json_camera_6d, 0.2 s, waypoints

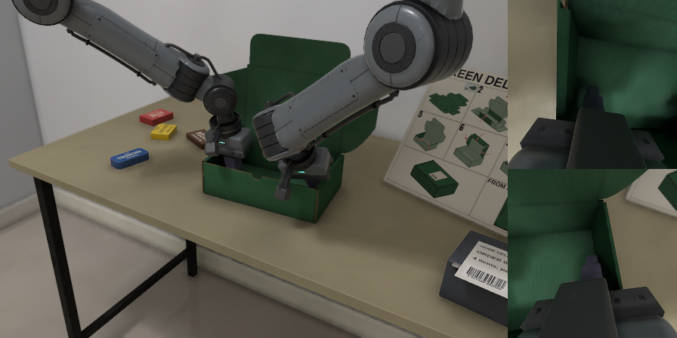R 140 38 1009, 39 50 77, 89 3 -46, 0. L -41 16 1082, 14 81 57, 87 17 -46, 0. Base. Camera 522, 2 -89 -45
{"right": {"position": [0.140, 0.038, 1.009], "rotation": [0.253, -0.865, 0.433, 0.887, 0.029, -0.461], "gripper": 0.000}, "left": {"position": [-0.041, 0.016, 1.082], "rotation": [0.467, -0.562, 0.682, 0.873, 0.171, -0.456], "gripper": 0.000}, "base": [0.000, 0.000, 0.000]}

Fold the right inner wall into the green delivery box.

{"right": {"position": [0.150, 0.051, 1.011], "rotation": [0.246, -0.860, 0.447, 0.879, 0.004, -0.477], "gripper": 0.000}, "left": {"position": [-0.041, 0.024, 1.086], "rotation": [0.466, -0.567, 0.679, 0.874, 0.175, -0.454], "gripper": 0.000}, "base": [0.000, 0.000, 0.000]}
